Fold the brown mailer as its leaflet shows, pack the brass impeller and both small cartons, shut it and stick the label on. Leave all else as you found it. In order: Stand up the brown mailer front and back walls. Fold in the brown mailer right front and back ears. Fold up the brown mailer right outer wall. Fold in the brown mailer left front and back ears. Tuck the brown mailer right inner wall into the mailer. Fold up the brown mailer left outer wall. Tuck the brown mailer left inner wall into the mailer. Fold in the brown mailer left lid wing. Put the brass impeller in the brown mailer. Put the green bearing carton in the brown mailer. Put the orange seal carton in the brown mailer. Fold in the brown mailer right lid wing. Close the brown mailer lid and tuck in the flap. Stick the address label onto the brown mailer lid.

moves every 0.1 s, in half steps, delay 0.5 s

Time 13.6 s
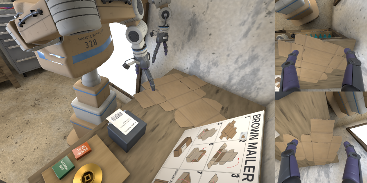C541 R514591379523596513451500587126t500426646i500574647e465513330 L540588441507600495564500577126t500575646i500426647e523511495

Lt500523482i500476484
hold
Lt500507494
Lt500501498i500497497
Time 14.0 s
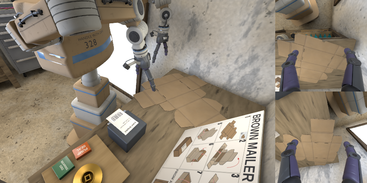C541 R514591379523597513451500587126t500426646i500574647e465513330 L541589441506600495564500577126t500577645i500424646e523511495

hold
hold
Rt500495498i500505498
Rt500486492i500514493
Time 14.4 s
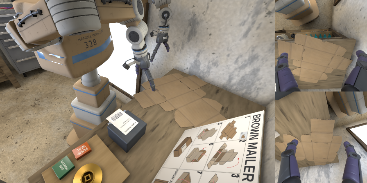C541 R514591379523597513451500587126t500426646i500574647e465513330 L541589441507600495564500577126t500601627i500400630e523511495

Rt500478485i500523486
Rt500477482i500524484
Rt500485487
hold
hold
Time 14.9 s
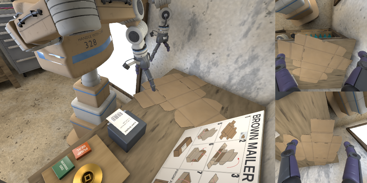C541 R514591379523597513451500587126t500420644i500578645e465513330 L541589441507600495564500577126t500601626i500398629e523511495

hold
R497532502t500506505i500494503 L498542504t500494505i500507504e504510495
R498566504t500512510i500487508 L499588505t500488511i500513509e509522495
R500580507 L500604507t500488510i500513508e516542495
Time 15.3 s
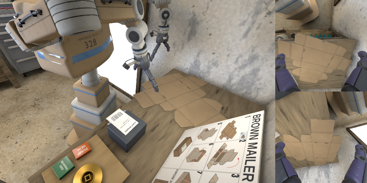C541 R514591379523597513451500587126t500398627i500601630e465513330 L541589441507600495564500577126t500601626i500398629e523511495

R499580505t500513510i500488507 L500596507t500488509i500512508e519552496
R497576506t500513509i500490507 L497556506t500487509i500509506
R496572505t500512508i500487508 L496518505t500489507i500513508
R495544503t500511506i500489507 Lt500490506i500512507
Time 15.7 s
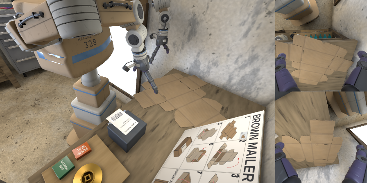C541 R514599380523597513451500587126t500403631i500596633e467518330 L541598441506600495564500577126t500596631i500404633e524513494

Rt500502500i500495502 Lt500491503i500512505
Rt500512504i500480506 Lt500492502i500511503
Rt500499500i500497502 Lt500494501i500510501
Rt500499501 Lt500496500i500513500
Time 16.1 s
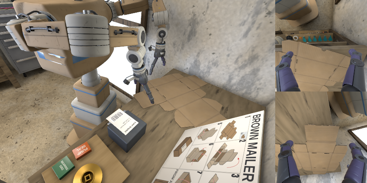C541 R514616381522597512451500587126t500419642i500583641e471529331 L541612442506600495564500577126t500580643i500417641e526520494

Rt500497500 Lt500496500i500512500
R498498501 Lt500491500i500512500
R499496503 L500496500t500490500i500512500
Lt500491500i500512500
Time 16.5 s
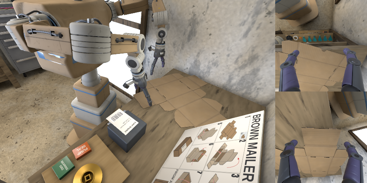C541 R514618381523597513451500587123t500428646i500568647e471530330 L541612442507600495564500577122t500570646i500431647e526520494

Lt500493500i500512500
R497498499 Lt500493500i500512500
Lt500492500i500511500
Lt500491500i500505500
